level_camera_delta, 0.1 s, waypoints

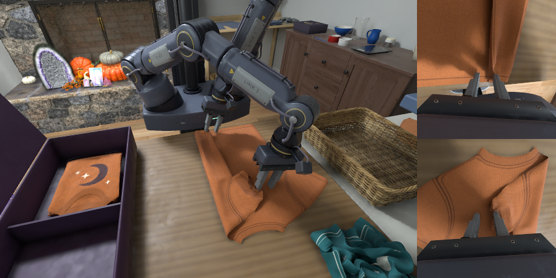R 143 454 378, -21 98 -4, -95 -22 -23, 29. L -2 456 655, -27 96 -6, -94 -28 -22, 29. Base. Camera 485, -2 61 79, 100 3 0

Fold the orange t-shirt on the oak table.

R515500505501500495500 L515500505501500496500 B500500500
